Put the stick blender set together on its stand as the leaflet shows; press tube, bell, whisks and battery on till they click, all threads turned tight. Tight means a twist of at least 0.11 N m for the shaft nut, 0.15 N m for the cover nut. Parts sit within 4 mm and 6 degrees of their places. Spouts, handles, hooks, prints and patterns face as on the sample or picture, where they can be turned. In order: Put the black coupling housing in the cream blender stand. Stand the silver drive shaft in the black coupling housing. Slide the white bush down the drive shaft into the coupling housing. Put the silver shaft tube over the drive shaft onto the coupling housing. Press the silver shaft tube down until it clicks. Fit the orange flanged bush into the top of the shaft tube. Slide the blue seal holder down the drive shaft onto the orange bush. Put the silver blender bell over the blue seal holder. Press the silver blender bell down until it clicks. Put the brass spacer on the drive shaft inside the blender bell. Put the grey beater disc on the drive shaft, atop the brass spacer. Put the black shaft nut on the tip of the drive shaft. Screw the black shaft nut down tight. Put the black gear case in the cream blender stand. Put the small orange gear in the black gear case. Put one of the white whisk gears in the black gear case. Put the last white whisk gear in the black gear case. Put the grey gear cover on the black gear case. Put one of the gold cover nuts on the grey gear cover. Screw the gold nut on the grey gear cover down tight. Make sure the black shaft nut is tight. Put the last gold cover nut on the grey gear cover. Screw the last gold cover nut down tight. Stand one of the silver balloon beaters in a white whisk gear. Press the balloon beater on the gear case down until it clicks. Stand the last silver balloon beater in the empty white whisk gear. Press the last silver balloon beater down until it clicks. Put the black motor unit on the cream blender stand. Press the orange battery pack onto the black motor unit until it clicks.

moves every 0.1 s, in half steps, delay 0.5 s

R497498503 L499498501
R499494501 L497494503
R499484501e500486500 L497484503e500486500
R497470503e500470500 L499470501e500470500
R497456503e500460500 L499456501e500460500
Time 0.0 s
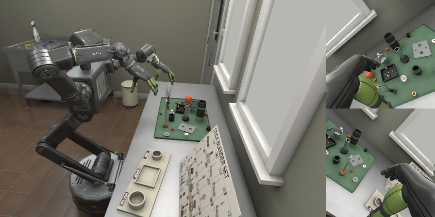C531 R478603467499600499600501498096t515488623i521606624m504606625r487607622l472604602e391558423 L503621537499600500400499502096t515512623i521394624m504394625r487393622l472396602e465598609

R497448503e499458501 L497448503e499456499
R499448501e499458501 L497448503e499456499
R497456503e500460500 L496456501e500458500
R497458503e500460500 L497460500e500460500
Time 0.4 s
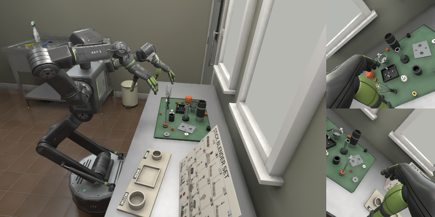C531 R478600467499600500600501498096t515488623i521606624m504606625r487607622l472604602e391554423 L503618537499600500400499502096t515512623i521394624m504394625r487393622l472396602e465595609

R496458501e500460500 L499458501e500460500
R496458501e500460500 L497458503e500460500
R497458503e500460500 L497458503e500462500
R499460501e501460499 L497460503e500462500
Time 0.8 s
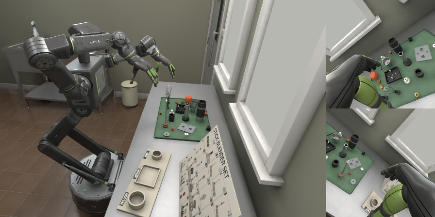C531 R478590467499600500600501498096t515488623i521606624m504606625r487607622l472604602e391545423 L503608537499600500400499502096t515512623i521394624m504394625r487393622l472396602e465585609

R499458501e501460499 L499460501e500460500
R497458503e500460500 L499458501e500460500
R497460503e500460500 L497460503e500462500
R497466503e501460499 L496466501e501466501
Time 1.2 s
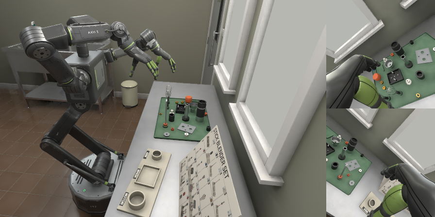C531 R478581467499600500600501498096t515488623i521606624m504606625r487607622l472604602e391536423 L503599537499600500400499502096t515512623i521394624m504394625r487393622l472396602e465576609

R497478503e501470499 L497478503e500476503
Re501486499
hold
hold
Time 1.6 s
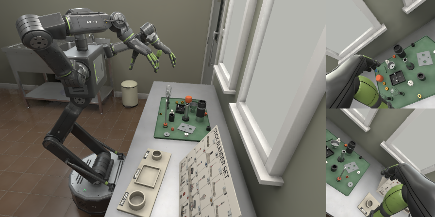C531 R478572467499600500600501498096t515488623i521606624m504606625r487607622l472604602e391528423 L503590537499600500400499502096t515512623i521394624m504394625r487393622l472396602e465568609

hold
hold
hold
Li501500500r500505501
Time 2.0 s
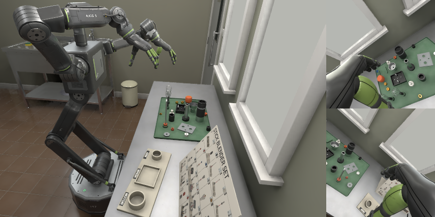C531 R478570467499600499600501498096t515488623i521606624m504606625r487607622l472604602e391524423 L503588537499600500400499502096t515512623i521394624m504394625r487393622l472396602e465564609

Lm501500500r500528499l501515506
Li502500500m502500500r501560478l505546502
Lr502559452l507563477
Lr504534448l506547454
Ll504519458
Ll500500480
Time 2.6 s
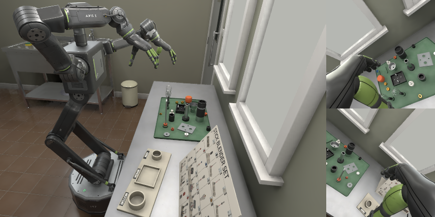C531 R478570467499600500600501498096t515488623i521606624m504606625r487607622l472604602e391524423 L503588537499600500400499502096t515512623i522395624m504394625r487402623l472399604e465564609

Lr500499497l500498494
L500506497t500491501i501512501m500509500r500500499l500499497
L506526491t500488501i501515501m500512500r500500499
L513548482t500487501i500513500m500512500
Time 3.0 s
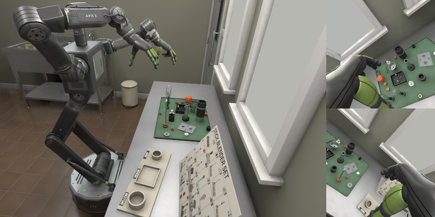C531 R478570467499600500600501498096t515488623i521606624m504606625r487607622l472604602e391524423 L503588537499600500400499502096t515512623i523394624m506394625r490460570l479462567e465564609

L518572473t500488500i500511500m500512500
L524588470t500487500i500510500m500512500
L525594469t500489500i500505500m500511500
L523594469500500497500t500495500i500504500m500505500e510544479
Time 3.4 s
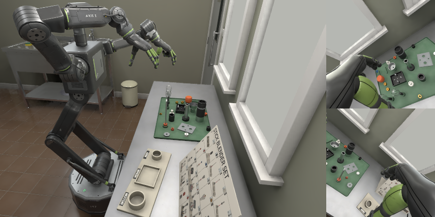C531 R478570467499600499600501498096t515488623i521606624m504606625r487607622l472604602e391524423 L504590536499600500400499502086t515505624i524405626m506401625r490460566l478461560e465566609

R496498501 L521594470
L521592470t501488499i499508500m500505499r500500498l501500498
L523592472t500498500i500501500m500502500r500500499l501500500
L523596472t500501500r500500501
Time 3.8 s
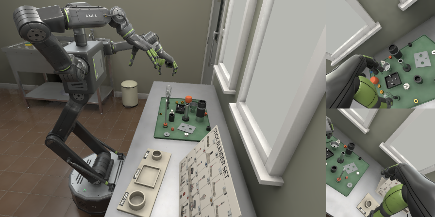C531 R478570467499600499600501498096t515488623i521606624m504606625r487607622l472604602e391524423 L509608529498600500400498502058t515490624i524417625m506416625r490460566l478461560e468576604

L521596473r500500501e501546467
L518592476
L515586479
L513576482
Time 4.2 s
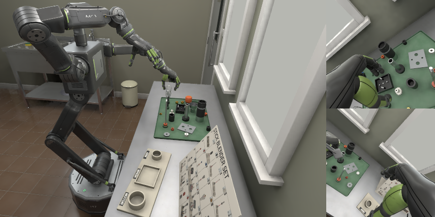C531 R478570466499600500600501498096t515488623i521606624m504606625r487607622l472604602e391524423 L514630522499600500400499502045t516482624i523422625m506421625r490460565l479461559e470586598

L508554489
L503532497
L500512500
hold
